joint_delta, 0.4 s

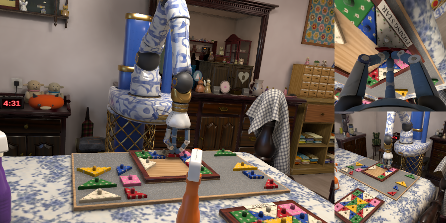R joints 0 39 4 125 -9 17 -96, 426 25 46, 0 0 -100, -31 95 0, 4, tips 0 -11 145, 9 5 145, -8 4 145. Torso joints 469. Base. Camera 1343 -388 388, -91 36 -20, 35 93 10

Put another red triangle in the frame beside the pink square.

R496502498505500493503496t500503498i496498497m504498497 B500500500
